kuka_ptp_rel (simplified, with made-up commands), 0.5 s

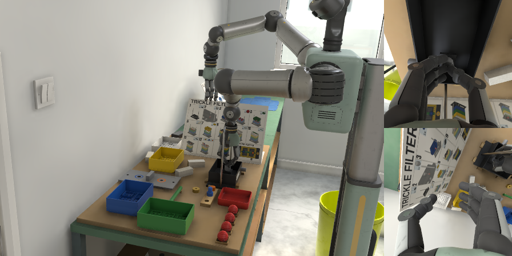R joints 132 38 -140 90 -70 32 17, 574 -341 330, -1 -1 -100, -45 89 0, 44, tips 0 -32 145, 23 30 147, 0 30 147, -23 30 147. L joints 86 -14 -112 78 -69 0 3, 424 -142 78, 1 0 -100, 100 0 1, 0, tips 0 7 143, 23 -9 146, 0 -9 145, -23 -9 146. Torso joints 771. Base. Camera 151 1503 739, 25 -92 -29, -96 -28 4

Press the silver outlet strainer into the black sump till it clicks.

R: PTP_REL {A1 -0.45, A2 -0.38, A3 -0.19, A4 -0.97, A5 0.13, A6 0.38, A7 -0.52}
R: GRIP(44.4)
L: PTP_REL {A1 -1.46, A2 -0.61, A3 -1.28, A4 -2.19, A5 1.08, A6 -0.20, A7 -1.31}
L: GRIP(5.9)
L: SET_thumb({thumb_x 0.0, thumb_y 5.3, thumb_z 1.9})
L: SET_index({index_x 0.0, index_y -1.7, index_z 1.1})
L: SET_middle({middle_x 0.0, middle_y -3.0, middle_z 2.1})
L: SET_ring({ring_x 0.0, ring_y -1.7, ring_z 1.1})
